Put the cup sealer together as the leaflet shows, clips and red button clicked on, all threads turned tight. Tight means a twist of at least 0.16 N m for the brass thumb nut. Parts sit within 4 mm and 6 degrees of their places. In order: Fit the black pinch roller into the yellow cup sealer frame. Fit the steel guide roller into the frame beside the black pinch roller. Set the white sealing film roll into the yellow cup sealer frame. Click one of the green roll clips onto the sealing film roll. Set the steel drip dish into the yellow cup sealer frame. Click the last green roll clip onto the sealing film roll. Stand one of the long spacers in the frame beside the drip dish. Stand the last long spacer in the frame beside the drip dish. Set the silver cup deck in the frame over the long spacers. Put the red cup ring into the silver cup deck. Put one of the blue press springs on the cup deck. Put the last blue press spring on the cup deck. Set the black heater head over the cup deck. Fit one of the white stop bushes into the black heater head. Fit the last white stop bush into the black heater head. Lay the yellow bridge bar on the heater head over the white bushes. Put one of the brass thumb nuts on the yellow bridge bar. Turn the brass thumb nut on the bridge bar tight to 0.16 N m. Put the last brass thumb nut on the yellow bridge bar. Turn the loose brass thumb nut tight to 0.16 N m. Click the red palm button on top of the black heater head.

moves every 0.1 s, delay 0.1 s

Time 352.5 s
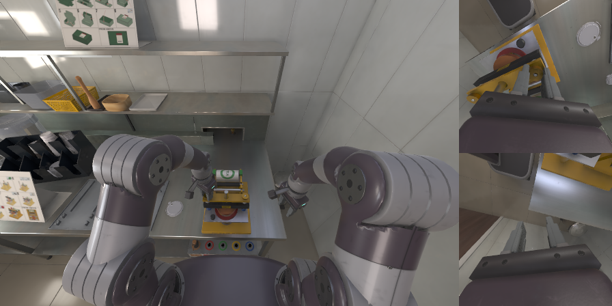C544 R556651324500600500459500591043e549543277 L474656340500600500423500564027e461548293

L500499499501521500500
L500499499501521500500
L500499499501520500500
L500499500501520500500
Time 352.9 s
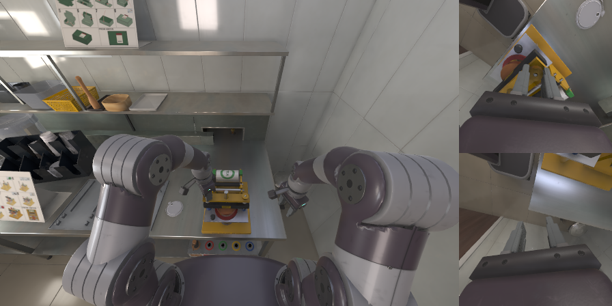C544 R556651324500600500459500591043e549543277 L474656340500600500447500585027e461548293

L500499500501521500500
L500499500501521500500
L500499500501521500500
L500499500501523500500
